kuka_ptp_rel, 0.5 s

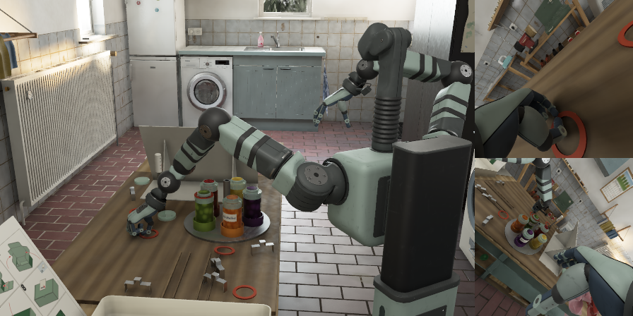R joints 154 40 81 118 57 -36 -39, 353 -58 333, 0 0 -100, 63 78 -1, 81, tips 13 -10 103, 18 89 104, 3 90 105, -11 90 102. L joints 127 31 -3 85 43 -5 33, 489 543 9, 0 0 -100, -16 -99 0, 0, tips 15 -29 90, 16 -44 91, 6 -37 58, -8 -34 52. Torso joints 636. Base. Camera -886 874 720, 85 -41 -31, -44 -90 0

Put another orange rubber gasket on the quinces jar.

R: PTP_REL {A1 0.04, A2 0.06, A3 0.04, A4 0.09, A5 0.01, A6 -0.01, A7 0.06}
L: PTP_REL {A1 1.67, A2 -0.17, A3 -0.43, A4 0.63, A5 0.49, A6 -0.61, A7 -0.49}
L: SET_thumb({thumb_x -0.7, thumb_y -1.0, thumb_z -0.2})
L: SET_middle({middle_x 0.0, middle_y 0.0, middle_z -2.5})
L: SET_ring({ring_x 0.0, ring_y -1.0, ring_z -1.5})
